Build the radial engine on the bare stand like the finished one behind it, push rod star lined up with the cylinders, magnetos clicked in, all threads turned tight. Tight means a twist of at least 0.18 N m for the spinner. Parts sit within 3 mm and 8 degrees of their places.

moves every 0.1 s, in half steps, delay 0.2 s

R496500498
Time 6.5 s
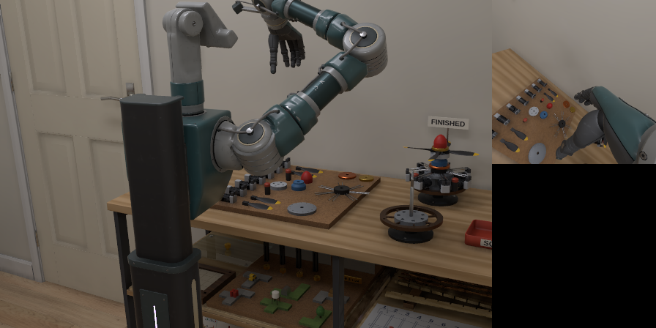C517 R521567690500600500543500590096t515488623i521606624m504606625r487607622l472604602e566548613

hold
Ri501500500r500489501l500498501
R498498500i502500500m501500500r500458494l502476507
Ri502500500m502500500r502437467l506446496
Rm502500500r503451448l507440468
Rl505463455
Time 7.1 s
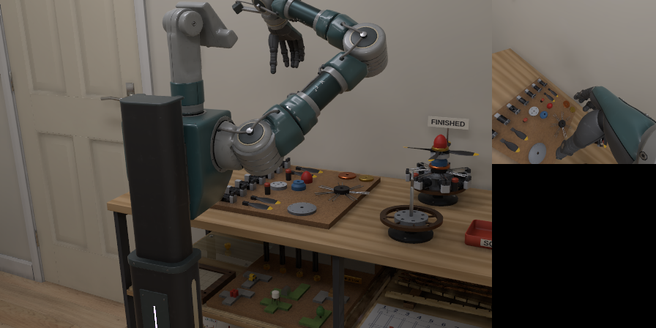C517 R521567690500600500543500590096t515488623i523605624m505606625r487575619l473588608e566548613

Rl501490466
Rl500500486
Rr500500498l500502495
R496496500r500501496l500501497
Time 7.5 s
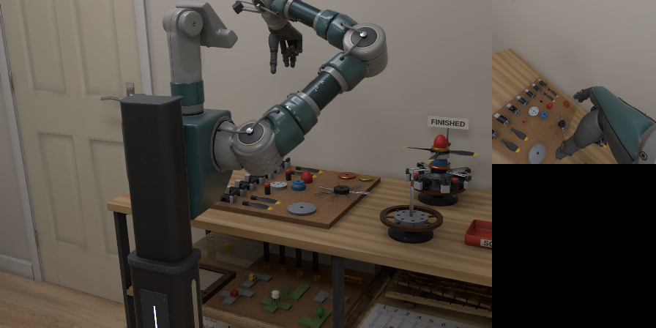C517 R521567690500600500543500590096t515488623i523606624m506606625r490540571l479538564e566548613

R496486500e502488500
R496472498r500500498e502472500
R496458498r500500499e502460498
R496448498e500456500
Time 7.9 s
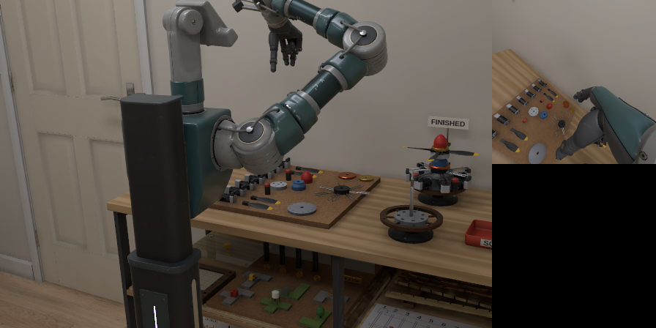C517 R521565691500600500543500590096t515488623i523606624m506606625r490540567l478539560e566547613

R496442500e498452500
R496448500e500454500
R496452498e500456500
R496458498e502460500
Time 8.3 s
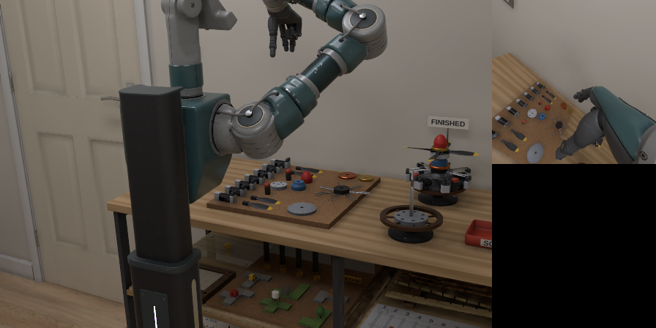C517 R521555691500600500543500590096t515488623i523606624m506606625r490540566l478539560e566538613

R496458498e502460500
R496458500e502460500
R496458500e502460500
R496456500e502458500
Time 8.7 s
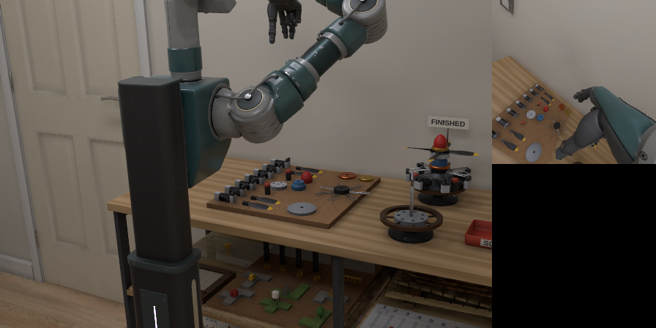C517 R521546690500600500543500590096t515488623i523606624m506606625r490540566l478539560e566529613

R496454498e502456498
R496454498e502456498
R496458498e502458498
R496466500e504462500
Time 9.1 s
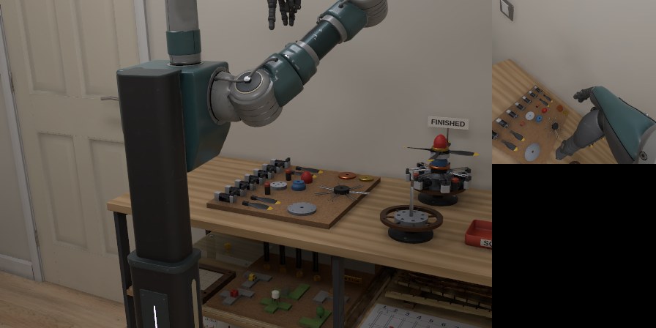C517 R521538691500600500543500590096t515488623i523606624m506606625r490540566l478539560e566520613

R496478500e506474500
hold
hold
hold
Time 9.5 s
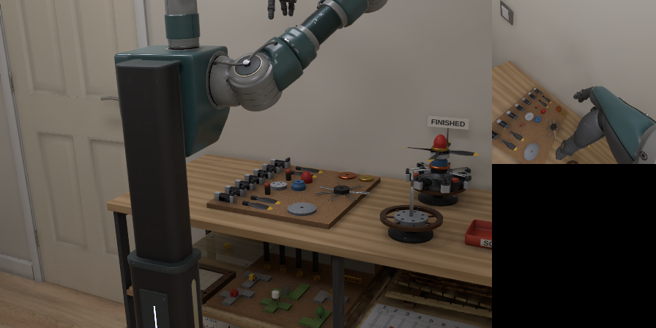C517 R521531690500600500543500590096t515488623i523606624m506606625r490540566l478539560e566512613

hold
hold
hold
R492502499500500504500
R486512501499500510500
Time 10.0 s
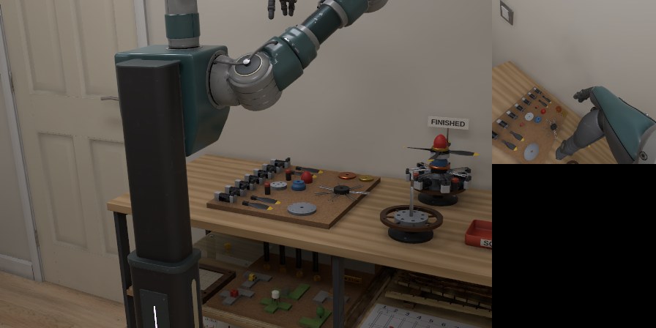C517 R521531690500600500543500590096t515488623i523606624m506606625r490540566l478539560e566512613

R474522502498502520500e508512497
R462530503498504532500e510514495
R452536500497506544500e515518493
R442540500494510554500e518524495
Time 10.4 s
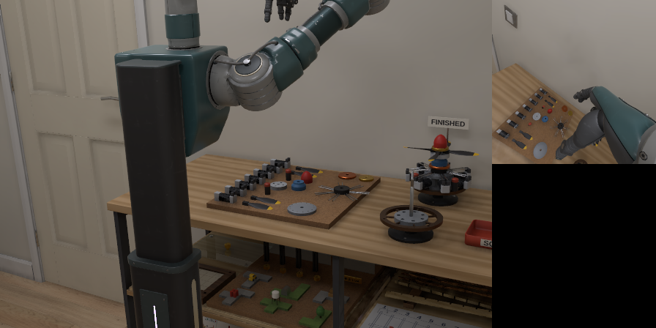C517 R518534691490599499543505590096t515488623i523606624m506606625r490540566l478539560e567513614

R432540497489514565500e520530496
R422538494484520575500e523534494
R419530490478526585500e525538492
R419518488469534594500e525540490
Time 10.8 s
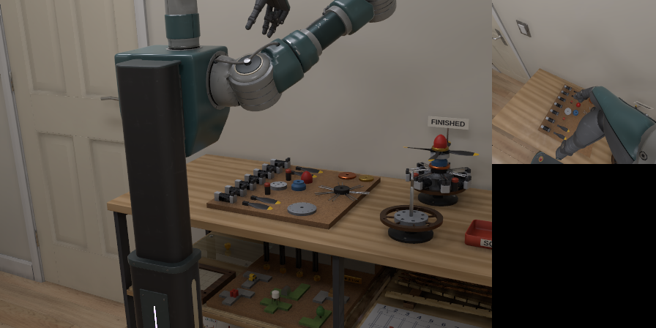C517 R504542691451587496544529585096t515488623i523606624m506606625r490540566l478539560e570517613

R425506490458542601500e527544488
R436496497448548606500e527546484
R453486506438554610500e525548482
R477482518425560613500e526552480
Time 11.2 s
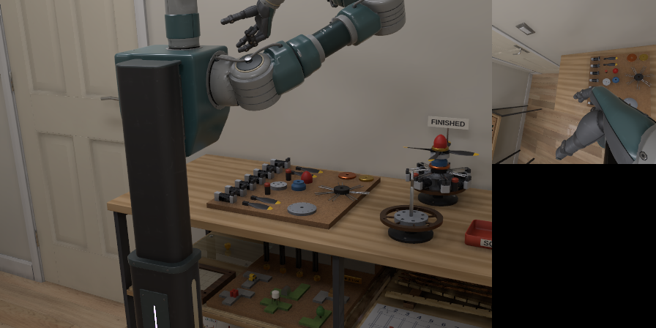C517 R489543689411545498532567567096t515488623i523606624m506606625r490540566l478539560e575524611

R502484532415564616500e526554478
R527496542407566617500e524552474
R550518550401566617500e522552472
R570544551397568617500e520552469
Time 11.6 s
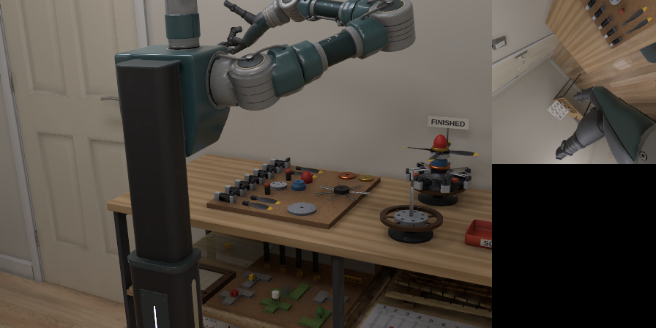C517 R484537695414470541472595511096t515488623i523606624m506606625r490540566l478539560e580534607

R585574547393568614500
R592604535393570612500
R593626517396570606500
R587646495398570601500
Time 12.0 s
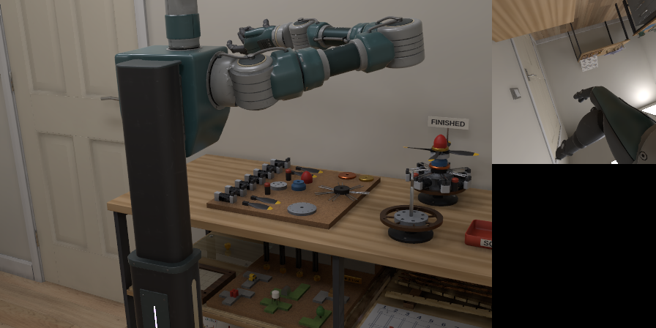C517 R502548708476477594409539486096t515488623i523606624m506606625r490540566l478539560e584543601

R576656472403572595500
R564658451409572585500
R549652434414570576500e504526470
R536640421421566566500e504516470
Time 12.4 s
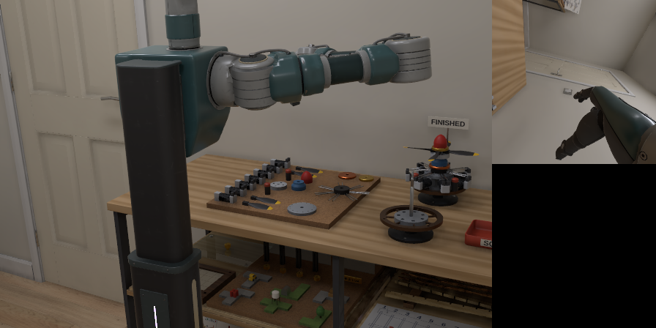C517 R519577707515538591405479524096t515488623i523606624m506606625r490540566l478539560e586552595

R523624411428562555500e504514470
R513606409436556545500e504516474
R505588414443550536500
R502570424452542528500
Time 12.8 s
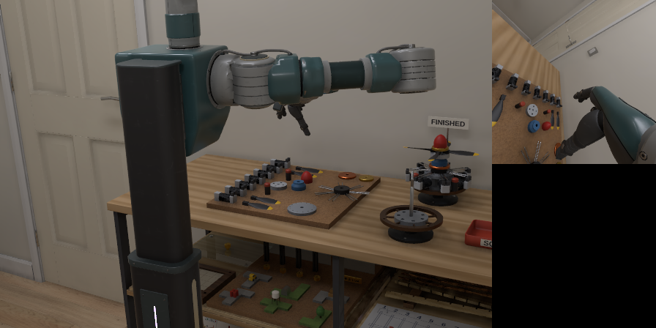C517 R529611687515591539449473582096t515488623i523606624m506606625r490540566l478539560e587557588

R499552436462532521500
R498536452473524514500
R496520470483514507500
R495508486492506503500
